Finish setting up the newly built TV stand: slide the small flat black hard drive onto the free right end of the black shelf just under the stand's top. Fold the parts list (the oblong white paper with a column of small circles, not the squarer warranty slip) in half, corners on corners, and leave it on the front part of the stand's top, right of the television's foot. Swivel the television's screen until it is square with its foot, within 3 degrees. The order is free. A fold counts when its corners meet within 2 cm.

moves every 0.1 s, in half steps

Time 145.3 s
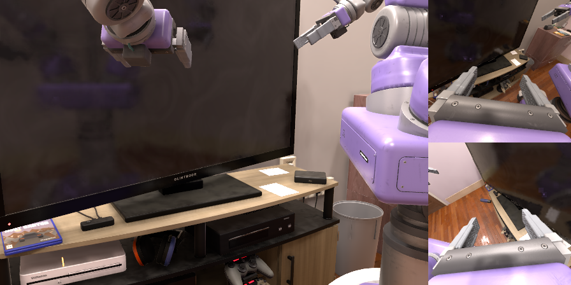C512 R563492538419556482485509598094e610412491 L478503422511537592599501488094e533438361

hold
R500506500502498496500
R502514500503494490500
R502524500506488485500
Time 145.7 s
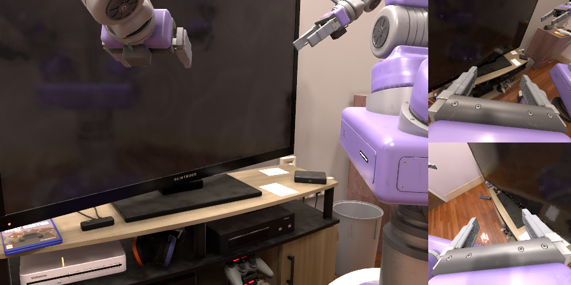C512 R564494538422560481482508598094e610412491 L478503422511537592599501488094e533438361

R502536500508484479500
R504542502511482475500
R506544505513482473500
R505544511515480474500
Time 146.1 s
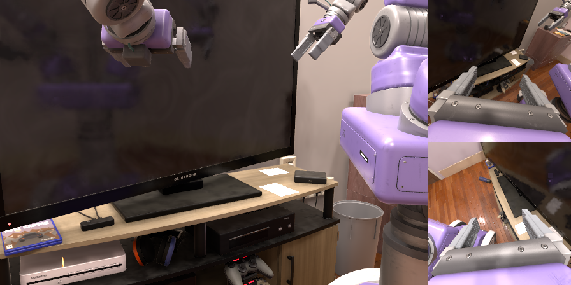C512 R564503539438575477470504595094e609413494 L478503422511537592599501488094e533438361

R504542515519480474500
R504540521521480476500
R503538523523480478500
R501540526524482481500
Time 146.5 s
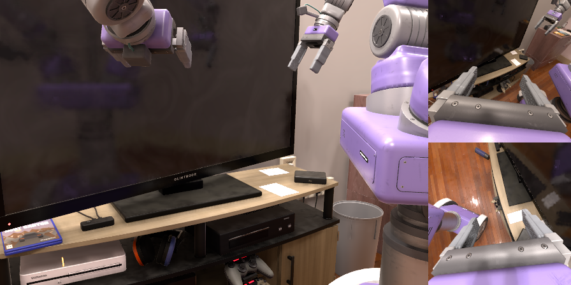C512 R565512543455587482456496590094e608414498 L478503422511537592599501488094e533438361

R501540530526482481500
R500538532528480483500
R498538532528480487500
R498540532527480489500
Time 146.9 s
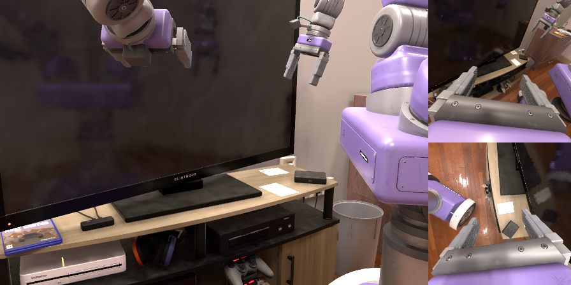C512 R565521550467594495442484580094e606415501 L478503422511537592599501488094e533438361

R498542532529478489500
R499542530529478491500
R501542528527478491500
R505544527527476491500
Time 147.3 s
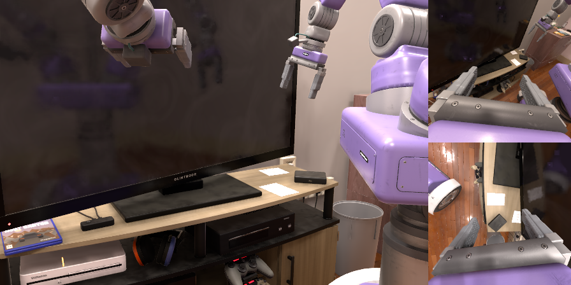C512 R565530557474596510428474564094e604418506 L478503422511537592599501488094e533438361

R507546523527476493500
R510546521527476493500
R512546519525476493500
R516546518525474493500
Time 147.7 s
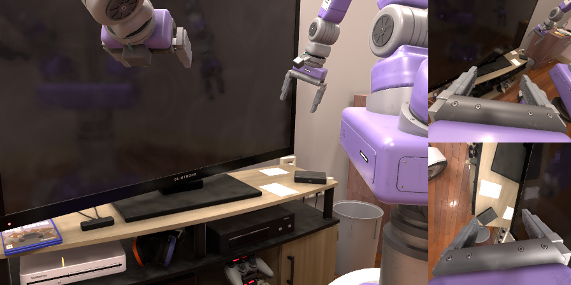C512 R567540561476594524416468543094e603421513 L478503422511537592599501488094e533438361

R520546516525472493500
R521544512523472493500
R521542512521472492500
R521542514521472492500
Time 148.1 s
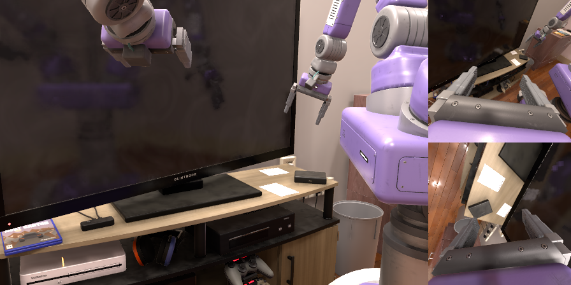C512 R572550565475590534407467518094e603427520 L478503422511537592599501488094e533438361

R521540514521470494500
R521538514519470496500
R519538514519470496500e506536535
R516536518520470498500
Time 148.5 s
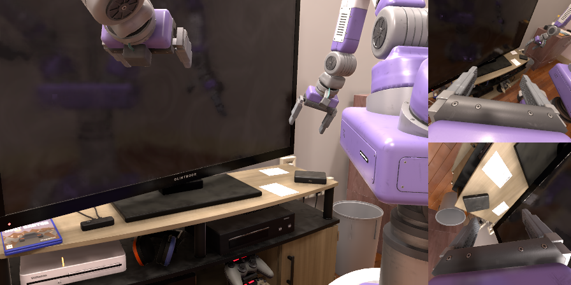C512 R576559568469586541405470491094e605435528 L478503422511537592599501488094e533438361

R516536518520468498500
R518534520518468500500
R515532524518468502500
R515532526520470502500
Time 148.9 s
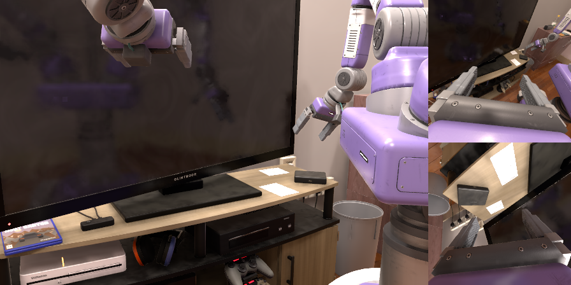C512 R579566573458579544411472465094e610444536 L478503422511537592599501488094e533438361

R515532528520470502500
R517530528520470504500
R519530528520470504500
R521530531520470504500
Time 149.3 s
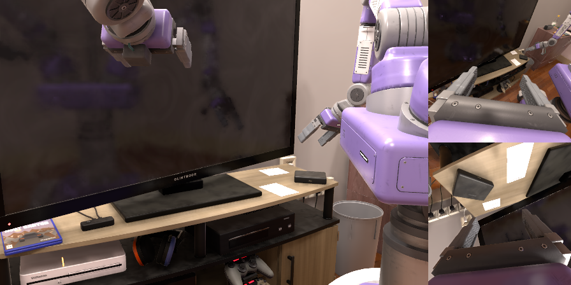C512 R583573579446571544422477441094e617455541 L478503422511537592599501488094e533438361

R523530531520468504500
R525532527518468502500
R525532525518468502500
R526532523518468502500
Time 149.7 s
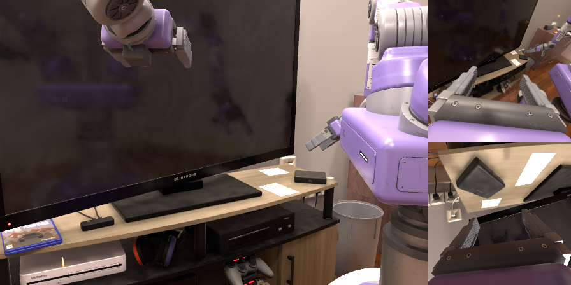C512 R588580585434564539440486422094e623467545 L478503422511537592599501488094e533438361

R526534519516468500500
R527536513514468500500
R525536509514466500500
R524534505512468497500
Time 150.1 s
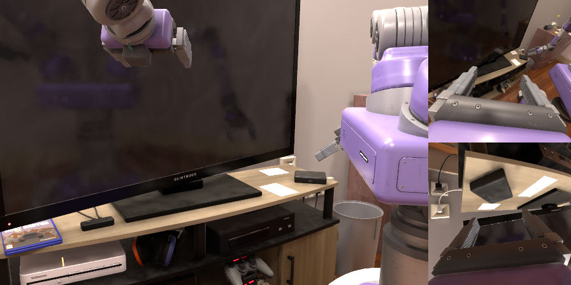C512 R594587587426561528462495408094e627480546 L478503422511537592599501488094e533438361

R520534500508470497500
R516528498506474497500
R512520497504482496500
R506510499502490498500
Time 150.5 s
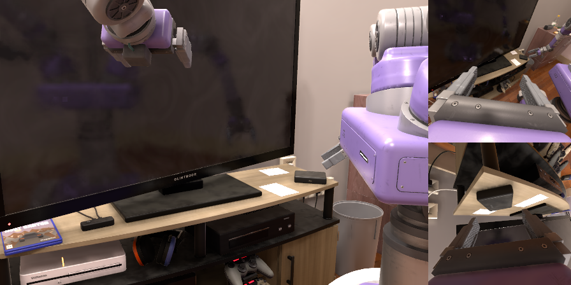C512 R597593587423562517478500402094e627489547 L478503422511537592599501488094e533438361

hold
hold
R500502500
R496514504
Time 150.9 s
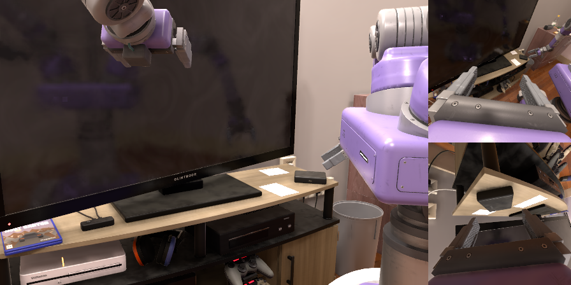C512 R597593587423562517479500402094e627490547 L478503422511537592599501488094e533438361

R491526505
R487534505
R485538504500498500500
R487536505
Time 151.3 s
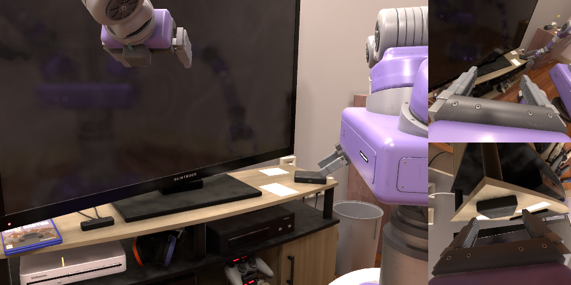C512 R594601588423561516480500402094e625498547 L478503422511537592599501488094e533438361

R490530503
R492526501
R492522501
R496514502
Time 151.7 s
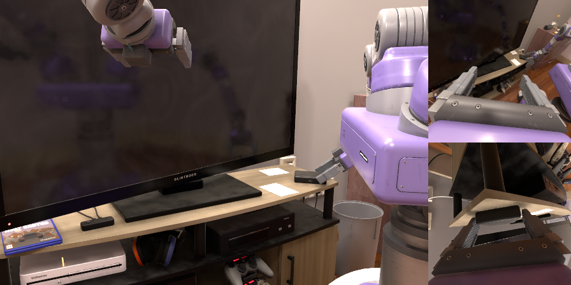C512 R593606588423562516480500402094e624504546 L478503422511537592599501488094e533438361

hold
R500500500
R500500500500500500460
R500500500500500500460
R500500500500500500460
hold
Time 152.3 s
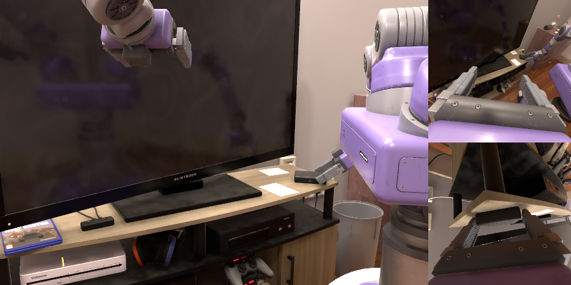C512 R593607589423562516480500402094e624505546 L478503422511537592599501488094e533438361

R500500500500500500460
R500500500500500500490
R500500500500500500490
R500500500500500500490
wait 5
R503484494500502500500
R506470483500504500500e512454503
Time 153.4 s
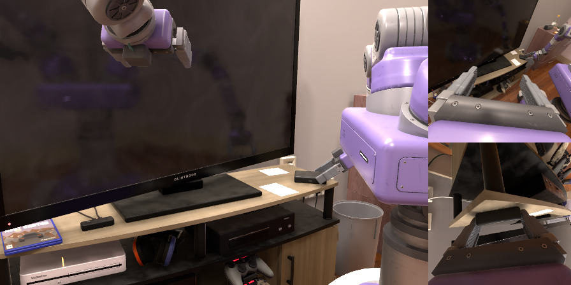C512 R593606588423562516479500402087e624503546 L478503422511537592599501488094e533438361

R508470461500510498500e526444501
R513482435500514498500
R515488421500518500500
R516490415498520500500
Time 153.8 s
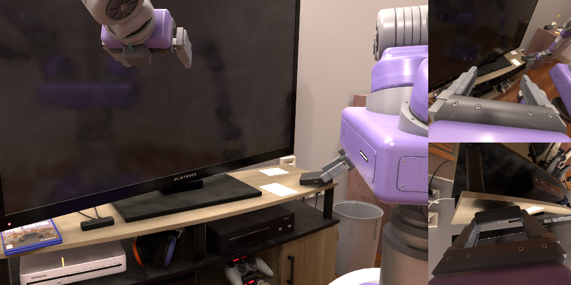C512 R595601576426563525469501405087e631491546 L478503422511537592599501488094e533438361

R518490415498520498500
R520492416498520498500
R520496416500520500500
R517502417500522500500
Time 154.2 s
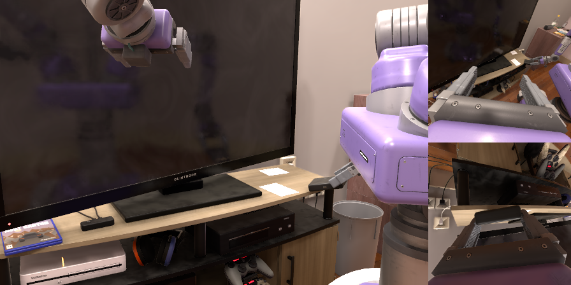C512 R599600557433565536454500411087e639487542 L478503422511537592599501488094e533438361

R515516421498524500500
R512534431498528498500
R501556454498528498500
R490574479498526500500
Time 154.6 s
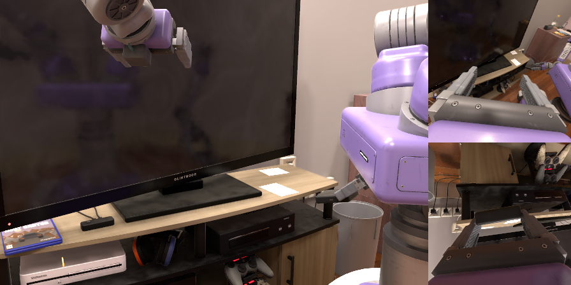C512 R602607543442566548436500423087e645498538 L478503422511537592599501488094e533438361

R481580506500526502500
R475576527502526502500
R469568541502524502500e479572488
R466560550504522502500e475564487
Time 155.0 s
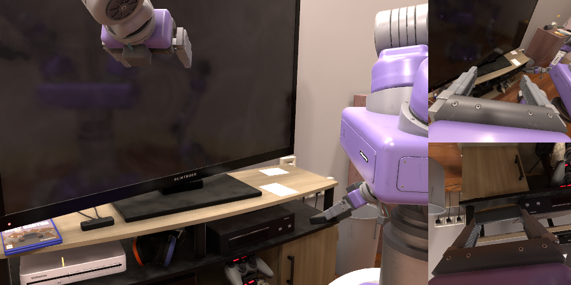C512 R596624548452565558423500436087e642517535 L478503422511537592599501488094e533438361

R468554555506522503500e469560488
R472548555506520503500e467554490
R477538544504516502500e473542491
R484526532502512500500
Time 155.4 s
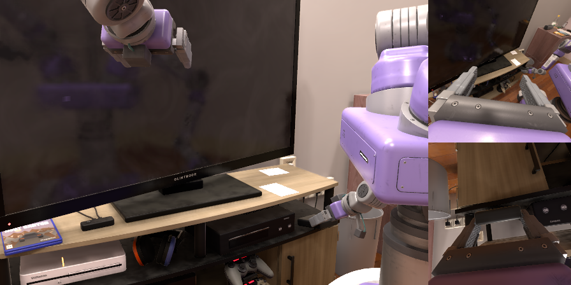C512 R590635559459562568414500448087e636528533 L478503422511537592599501488094e533438361

R492514515500506500500
R497504506
hold
hold
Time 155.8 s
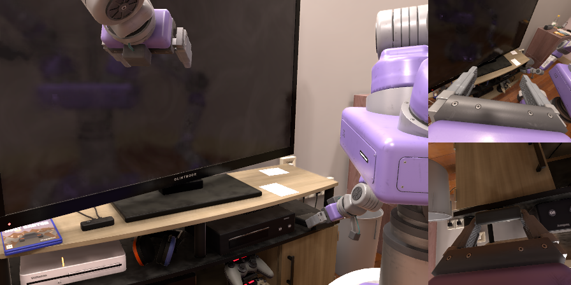C512 R589637561461561569413500451087e634530532 L478503422511537592599501488094e533438361

R492502515
R482504530
R475506539
R475506541
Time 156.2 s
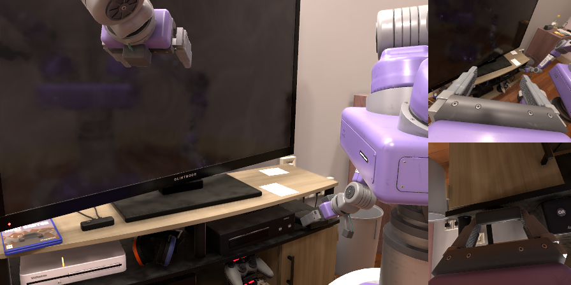C512 R585638568461562568413500451087e631530534 L478503422511537592599501488094e533438361

R480508538
R482508530
R485506524
R490506519500500500510
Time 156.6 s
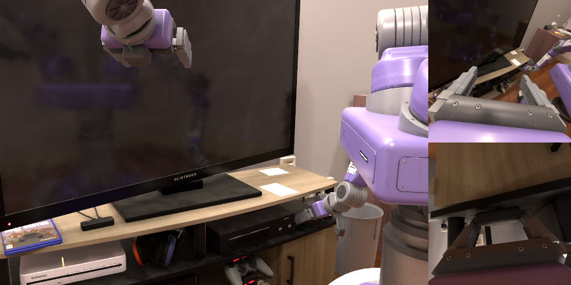C512 R582640575461562569413500451087e626532535 L478503422511537592599501488094e533438361

R495504509
hold
hold
hold
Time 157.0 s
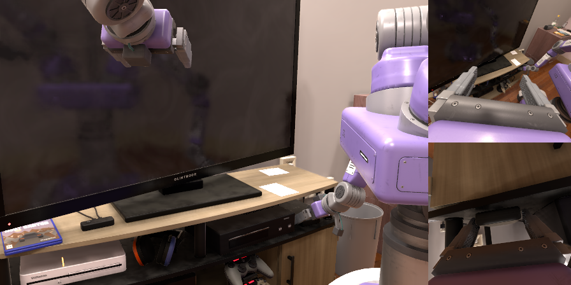C512 R581640575461562569413500451094e625532535 L478503422511537592599501488094e533438361

R500500500
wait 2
R510498481
R523494460
R531488443498500500500e537490492
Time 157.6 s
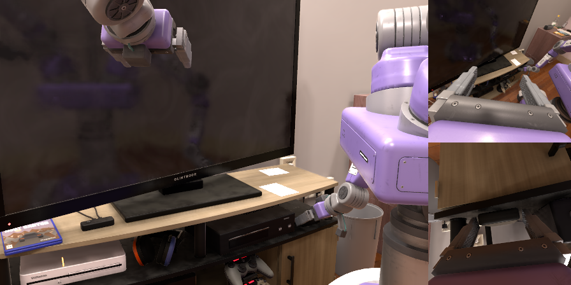C512 R583640571461562569413500451094e627532534 L478503422511537592599501488094e533438361

R530478435496500498500e541478497
R517452438491500495500
R502426444487498492500
R489410458485496490500
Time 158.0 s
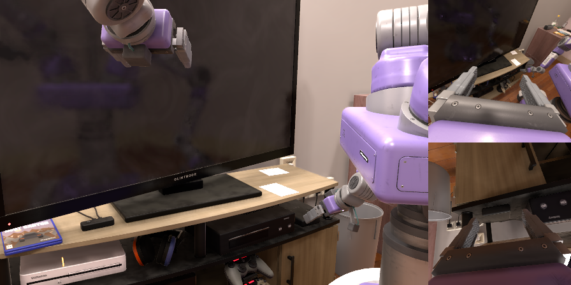C512 R587629558463567564413500450094e634522537 L478503422511537592599501488094e533438361

R479404471485496490500
R472400477485498490500e484394536
R468400480485498490500e474390531
R451412490483496490500e450394529
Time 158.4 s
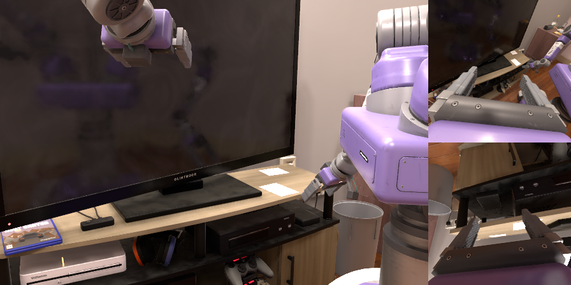C512 R582608552468577555414501449094e631499545 L478503422511537592599501488094e533438361

R431430504483496490500e429404524 Le500500500
R419458519485498490500e417430519
R418480527487498492500
R433490525491498495500
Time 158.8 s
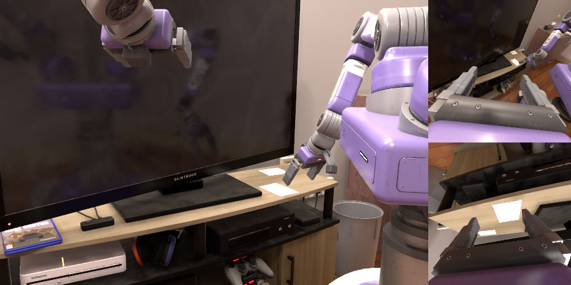C512 R568598554472584546415501447094e614483549 L478503422511537592599501488094e533438361

R454492517492500497500
R477496509
hold
hold
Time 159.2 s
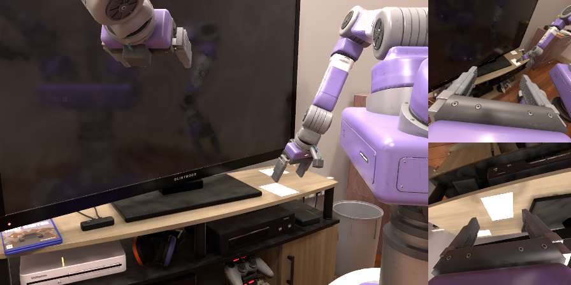C512 R560597557473587542415500447094e608480549 L478503422511537592599501488094e533438361

hold
R495512507500498500500
R490526515
R488534517
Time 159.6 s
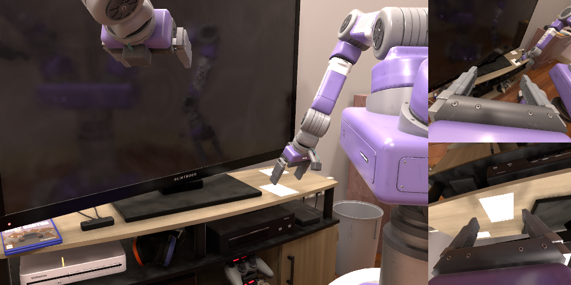C512 R559600559473587542416500446094e607483550 L478503422511537592599501488094e533438361

R490536517
R493534511
R495528506
R498516502e500516500
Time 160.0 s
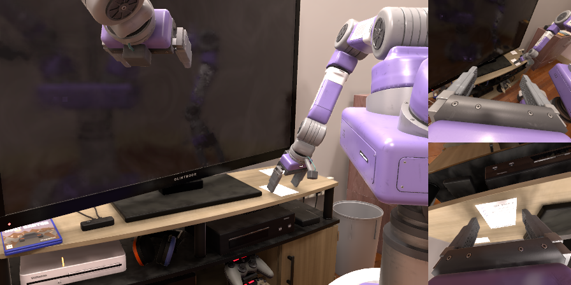C512 R557607562473587542416500446094e605489550 L478503422511537592599501488094e533438361

Re504506500
hold
hold
hold
R500504500
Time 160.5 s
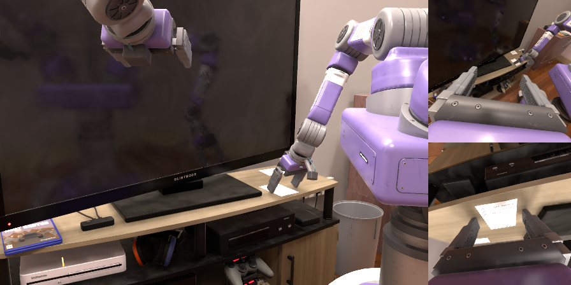C512 R557607562473587542416500446094e605490550 L478503422511537592599501488094e533438361

R500508500
R500510500
R500508500
R500500500
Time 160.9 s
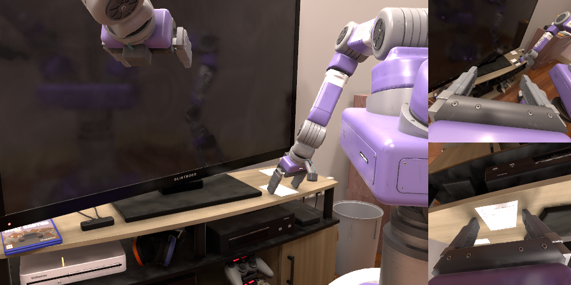C512 R557608562473586542416500446094e605491550 L478503422511537592599501488094e533438361

hold
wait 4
R500500500500500500460
R500500500500500500460
R500500500500500500460
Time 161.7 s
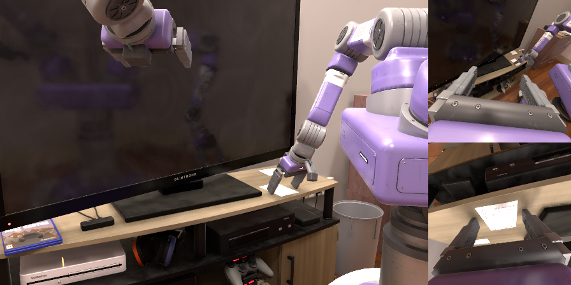C512 R557608562473587542416500446094e605491550 L478503422511537592599501488094e533438361

hold
hold
R500500500500500500460
R500500500500500500490
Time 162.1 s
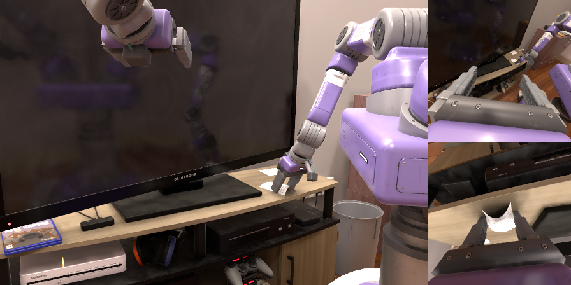C512 R557608562473587542416500446051e605491550 L478503422511537592599501488094e533438361

R500500500500500500490
R500500500500500500490
R500500500500500500490
R500500500500500500490
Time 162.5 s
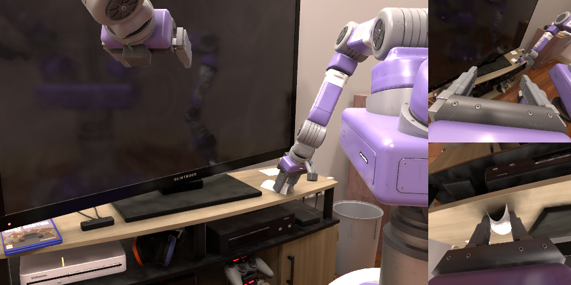C512 R557608562473587542416500446036e605491550 L478503422511537592599501488094e533438361

R500500500500500500490
R500500500500500500490
R500500500500500500490
R500500500500500500490
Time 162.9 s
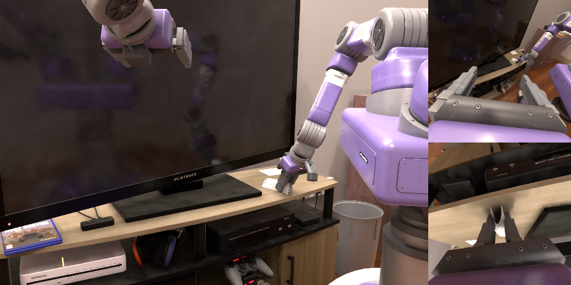C512 R557608562473587542416500446020e605491550 L478503422511537592599501488094e533438361

R500500500500500500490
R500500502500500500490
R500500502500500500490
hold
R500500500500500500492
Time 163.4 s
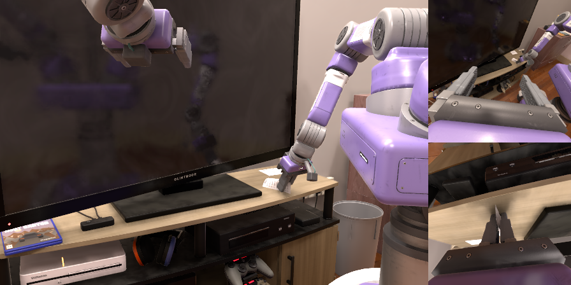C512 R557608562473587542416500446008e605491550 L478503422511537592599501488094e533438361

R500500500500500500495
hold
R500500500500500500540
R500500498500500500540
R500500498500500500540
R500500500500500500540
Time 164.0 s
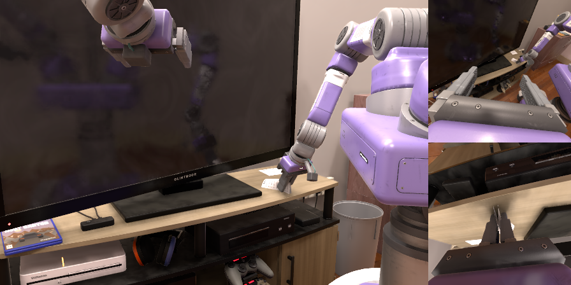C512 R557608562473587542416500446018e605491550 L478503422511537592599501488094e533438361

R500500500500500500540
R500500500500500500540
R500500500500500500534
hold
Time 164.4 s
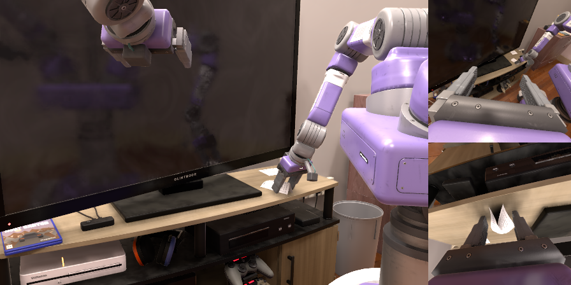C512 R557608562473587542416500446062e605491550 L478503422511537592599501488094e533438361

hold
hold
R495500506
R488500517
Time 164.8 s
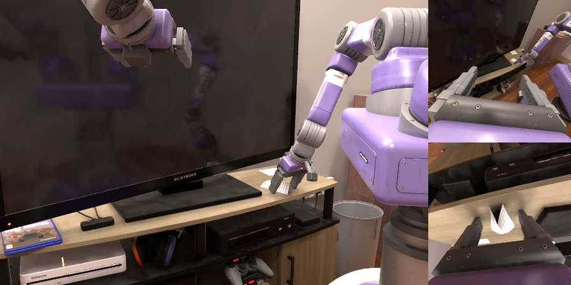C512 R557608562473587542416500446080e605491550 L478503422511537592599501488094e533438361

R481500528
R476500535
R471500545500498500500
R471500543
